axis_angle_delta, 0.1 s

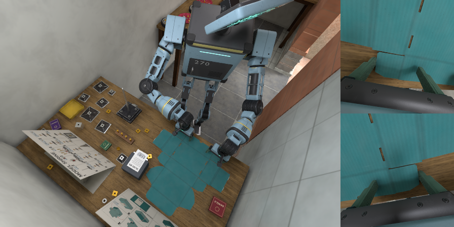R 469 -82 16, 5 6 -100, -44 -89 -7, 99. L 579 134 22, -2 -11 -99, -44 -89 11, 100. Base. Camera 958 -151 1116, -50 -4 -86, -17 98 6

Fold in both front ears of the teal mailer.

right position: -0.5 0.3 0.0; rotation: 0.95 -0.19 -0.24 0.5; gripper: 9.9
left position: -0.6 0.1 -0.1; rotation: -0.68 0.54 0.49 0.5; gripper: 9.9
base: 0.0 0.0 0.0
